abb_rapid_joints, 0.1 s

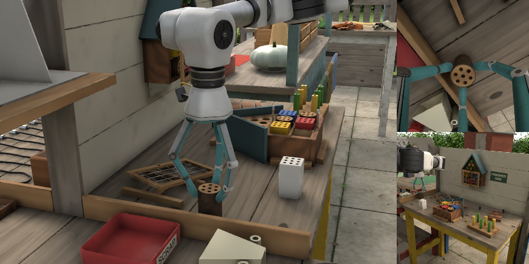R joints 81 4 -87 46 -99 85 40, 649 66 924, 0 0 -100, -100 -4 0, 42, tips 0 -27 199, 24 13 200, -24 14 200. Torso joints 421. Base. Camera 738 821 1310, -9 -94 -34, -99 10 -2
MoveAbsJ [81.3,3.7,-86.7,45.5,-98.8,85.4,39.8], vmax, fine, tool0;
g_MoveTo 41.9;
Set_thumb [0.0,-26.9,199.2];
Set_index [23.9,13.5,199.7];
Set_middle [-24.1,13.8,199.6];
Set_torso [420.9];
Set_base [0.0,0.0,0.0];

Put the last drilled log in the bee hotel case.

MoveAbsJ [81.5,3.8,-86.6,45.8,-98.7,85.5,39.9], vmax, fine, tool0;
g_MoveTo 24.5;
Set_thumb [0.0,-8.9,194.2];
Set_index [3.9,2.5,192.7];
Set_middle [-1.1,0.8,191.6];
Set_base [0.0,0.1,0.0];
